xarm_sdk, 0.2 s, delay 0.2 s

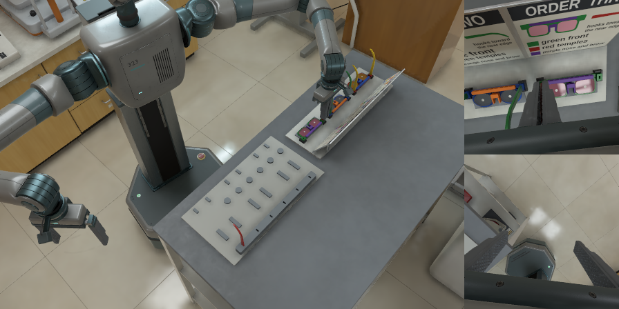R 503 -468 266, 0 0 -100, -64 -77 0, 128. L 487 494 61, 0 0 -100, 17 -99 0, 4. Base. Camera 1180 -358 1316, -50 30 -81, 59 80 -7
right.set_servo_cartesian([502.5, -468.0, 266.4, -179.8, 0.2, -40.0])
right.set_gripper_position(850)
left.set_servo_cartesian([486.8, 494.3, 60.8, 179.9, 0.0, 9.5])
left.set_gripper_position(26)
base.move(0.0, 0.0, 0.0)

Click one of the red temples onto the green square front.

right.set_servo_cartesian([502.6, -467.9, 266.2, -179.8, 0.2, -40.0])
left.set_servo_cartesian([487.3, 494.0, 60.4, 180.0, 0.0, 9.5])
left.set_gripper_position(106)
base.move(-0.1, -0.1, 0.0)
